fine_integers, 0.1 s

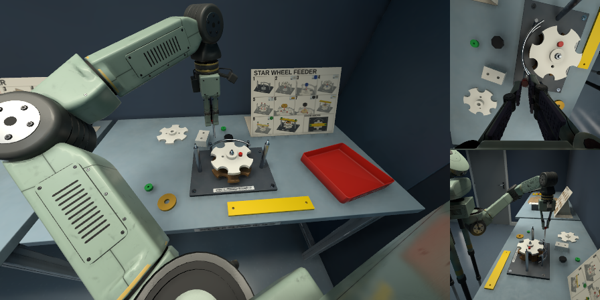R 650 -180 189, -1 0 -100, -98 18 1, 13. Base. Head -25 43. Camera 231 -35 461, 66 -31 -69, -43 -90 0
64986,-18042,18902,19995,-24101,-73,1251,0,0,0,-4399,7578

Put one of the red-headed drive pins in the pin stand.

70804,-18128,17802,25154,-18831,31,0,-3,1,0,-4398,7576
